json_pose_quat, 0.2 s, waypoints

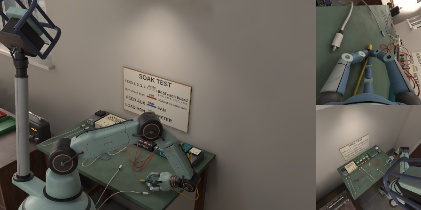R 330 -179 24, -6 90 -42, 85 27 46, 2, tips 0 -8 147, 8 4 147, -8 5 147. Base. Camera -752 -960 1131, 74 51 -45, 58 -81 3
{"arm": {"position": [0.330, -0.179, 0.024], "rotation": [0.283, -0.395, -0.746, -0.456], "gripper": 0.002, "thumb": [0.000, -0.008, 0.147], "index": [0.008, 0.004, 0.147], "middle": [-0.008, 0.005, 0.147]}, "base": [0.000, 0.000, 0.000]}

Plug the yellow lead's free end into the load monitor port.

{"arm": {"position": [0.330, -0.179, 0.026], "gripper": 0.001, "thumb": [0.000, -0.007, 0.146], "index": [0.005, 0.003, 0.145], "middle": [-0.006, 0.003, 0.145]}}
